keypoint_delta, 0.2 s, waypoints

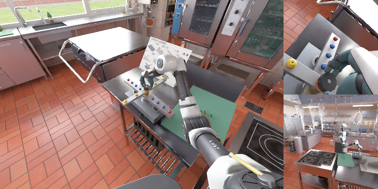R 30 457 549, 0 100 0, -65 0 76, 32, tips 8 25 123, 25 71 126, 6 72 126, -10 42 56, -22 42 51. Base. Head -17 44. Camera 622, 0 69 72, 100 0 0

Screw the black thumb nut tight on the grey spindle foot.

R500500500523499510482500490t504494500i499505499m500504499r500498503l500498504 B500500500 E500500
